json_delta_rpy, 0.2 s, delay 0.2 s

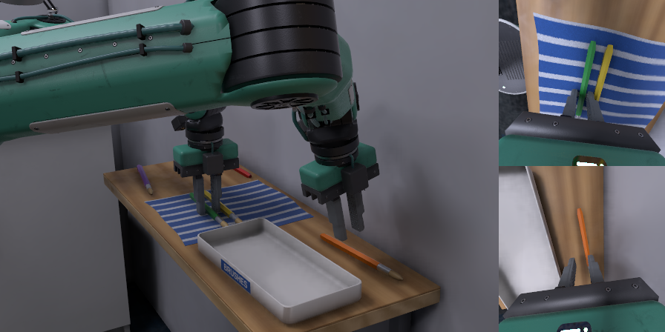R 647 -347 62, 21 -2 -98, 97 -12 21, 24. L 603 -35 15, 0 0 -100, 97 -24 0, 19. Base. Camera -39 -978 477, 59 74 -32, 78 -63 -3

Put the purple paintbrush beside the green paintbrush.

{"left": {"position": {"x": -0.2, "y": 26.2, "z": 13.5}, "rotation": {"roll": 0.1, "pitch": 0.0, "yaw": -1.3}, "grip": 0.22}}
